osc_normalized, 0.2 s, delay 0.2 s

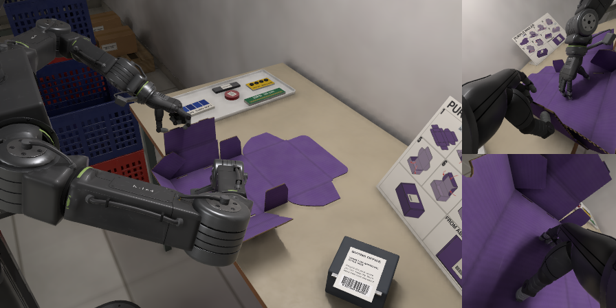R 464 -48 10, 2 3 -100, 29 96 3, 81, tips 12 -15 101, 17 88 104, 3 90 102, -11 92 101, -24 90 85. L 420 106 157, 10 -30 -95, -81 53 -25, 27, tips 15 -13 90, 13 -68 91, 5 -37 63, -8 -34 56, -17 -33 50. Base. Camera 126 -819 802, 35 72 -60, 89 -46 -3

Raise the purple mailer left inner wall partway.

[0.000, 0.000, 0.000, 0.000, 0.000, 0.000, -0.90, 0.006, 0.006, 0.000, 0.000, 0.000, 0.000, 0.000, -0.007, 0.000, 0.000, 0.000, 0.000, 0.000, 0.000, 0.000, -0.004, 0.001, 0.003, -0.002, 0.004, -0.004, 0.33, -0.029, 0.011, 0.016, 0.000, 0.000, 0.000, 0.000, 0.000, 0.000, 0.000, 0.000, 0.000, 0.000, 0.000, 0.000, 0.000, 0.000, 0.000]
